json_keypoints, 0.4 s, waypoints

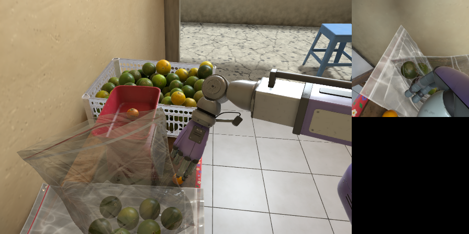R 160 585 75, 6 31 -95, -98 19 0, 47, tips 15 16 122, 24 79 123, 6 79 123, -9 32 78, -18 32 70. Camera -317 555 627, 78 9 -62, 12 -99 0
{"arm": {"points": [152.2, 547.2, 188.2, 192.7, 578.6, 74.6, 126.6, 591.3, 74.5], "thumb": [14.8, 16.4, 121.9], "index": [24.0, 78.8, 123.0], "middle": [6.3, 78.7, 122.7], "ring": [-8.7, 31.8, 78.0], "little": [-18.4, 31.9, 70.1]}}

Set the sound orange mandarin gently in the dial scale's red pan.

{"arm": {"points": [155.2, 563.5, 135.9, 195.9, 594.9, 22.3, 129.5, 607.6, 22.2], "thumb": [14.8, 16.7, 121.9], "index": [24.0, 76.8, 123.0], "middle": [6.3, 77.7, 122.7], "ring": [-8.7, 31.7, 77.6], "little": [-18.1, 32.2, 70.7]}}
